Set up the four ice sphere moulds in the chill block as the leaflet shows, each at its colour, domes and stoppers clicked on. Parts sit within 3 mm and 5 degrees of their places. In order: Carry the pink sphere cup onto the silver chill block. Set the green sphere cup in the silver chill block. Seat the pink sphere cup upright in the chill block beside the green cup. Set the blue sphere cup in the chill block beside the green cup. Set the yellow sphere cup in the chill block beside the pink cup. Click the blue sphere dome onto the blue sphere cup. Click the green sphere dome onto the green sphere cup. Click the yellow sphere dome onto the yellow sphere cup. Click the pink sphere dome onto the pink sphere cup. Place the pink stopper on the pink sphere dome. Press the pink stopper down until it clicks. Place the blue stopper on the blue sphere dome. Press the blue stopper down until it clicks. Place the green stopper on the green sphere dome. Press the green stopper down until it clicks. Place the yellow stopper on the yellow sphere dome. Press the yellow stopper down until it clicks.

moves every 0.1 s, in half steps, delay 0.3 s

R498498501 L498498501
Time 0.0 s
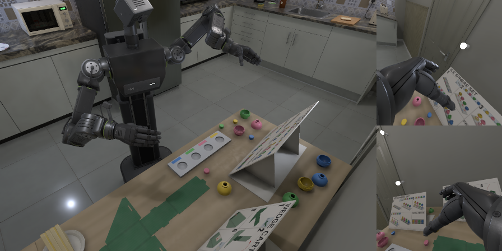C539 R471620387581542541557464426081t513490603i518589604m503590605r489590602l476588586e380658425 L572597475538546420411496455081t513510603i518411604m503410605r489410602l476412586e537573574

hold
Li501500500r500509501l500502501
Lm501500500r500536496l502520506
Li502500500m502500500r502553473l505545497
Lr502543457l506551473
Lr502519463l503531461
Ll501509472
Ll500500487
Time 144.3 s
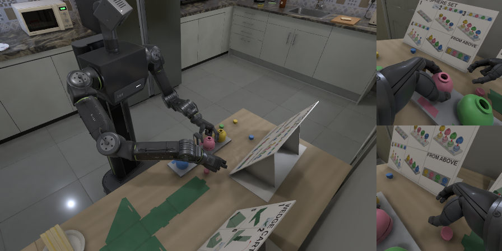C539 R534683406525582551590500456044t512511605i520568605m505568605r492534555l482533550e427649401 L528682439505557418400500494051t513492604i520430605m505426605r492464547l482465543e476686538

hold
Lt501476496i499510499m499514498
L498506500t502461489i499518497m499522495
L498512500t503453482i498523496m499526493
L498518500t503453482m500526493
L500524498t503452481i497524495m500528492
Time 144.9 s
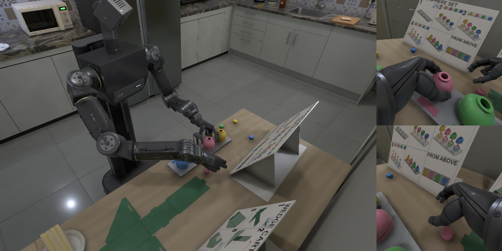C539 R534683406525582551590500456044t512511605i520568605m505568605r492534555l482533550e428649401 L528682439505557418400500494050t514491605i520430605m505427605r492464547l482465543e476687538

L500528498t501453480i497525494
L499528496
Lt500452479i496524495m498527492
hold
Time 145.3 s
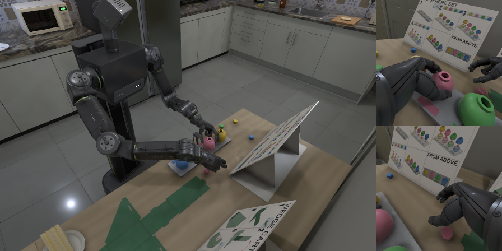C539 R534683406525582551590500456044t512511605i520568605m505568605r492534555l482533550e428649401 L528683439505556418400501494049t518490605i522430605m507427605r492464547l482465543e475687539

hold
L502502500500500500500t499473494i498513499m499515498
Lt499500500i500501500m500501500
Lt499500500
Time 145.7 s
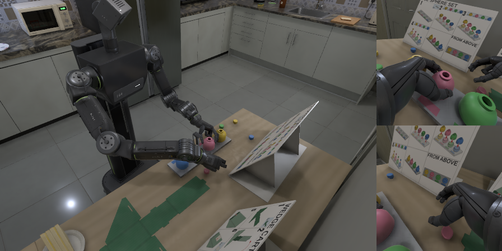C539 R534683406525582551590500456044t512511605i520568605m505568605r492534555l482533550e428649401 L528683439506556418400502494049t519490604i522430605m507427605r492464547l482465543e475687539

hold
Li500501500m500501500
Lt493496500i497501500m498501500r500502508l501502507
R496500501 Lt494495500i498502500m498502500r500502504l501503503
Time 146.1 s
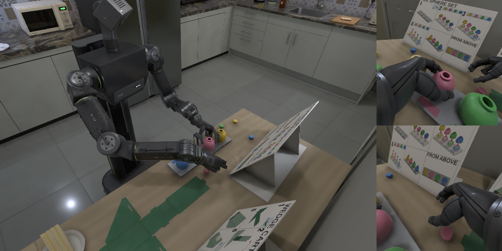C539 R535683406525582551590500456044t512511605i520568605m505568605r492534555l482533550e428649401 L528683439506556417400502494053t520494604i523430605m508427605r492464547l482465543e475687539

R479504493 Lt499498500i500501500m499501500r500500501l500500501
R457508486 Lt502501500i502500500m501500500r500498495l499498497
R440516479498500500500 Lt502502500i501499500m501499500l500498497
R435526474 L498500500t501502500i500498500m500498500r500499498l500499498
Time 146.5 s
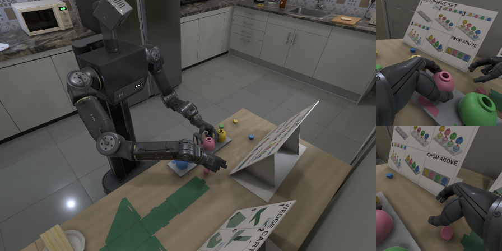C539 R534683406525582551590500456044t512511605i520568605m505568605r492534555l482533550e427650401 L528683439506556417400502494053t518494604i521429605m507427605r492466551l482467547e475687539

R450538479 L498484502501500504500t500503500i500497500m500497500r500500499
R472542488t500502500i500498500m500498500 L497464509503498506500t493496500i497504500m497503500r500502508l501502506
R488534498t500508500i500492500m500492500 L503438518503496506500t493493500m497505500
R496520503t500512500i500488500m500488500 L510420527502494502500
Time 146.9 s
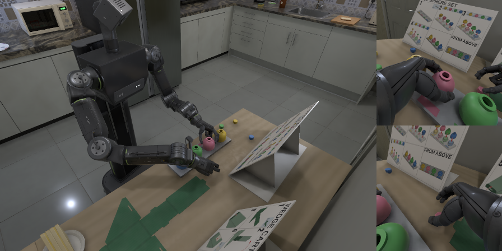C539 R524688401525583550589500455044t512511605i520568605m505567605r492534555l482533550e417653397 L528682439505557418400501494058t519497604i522427605m508425605r492465548l482465544e475687539

Rt500512500i500488500m500488500 L530418536500492500500t498499500i500501500m500502500l500500502e542484494
R498502502t500511500i500489500m500490500 L553426544500488500500t500495500i500503500m500502500r499500500
Rt500503499i500499499m500499499 L579452551500486500500t500499500i500501500
R498498502t501508497i500499499m500497498r500500498l500500498 L597478554500484500500t500497500i500501500
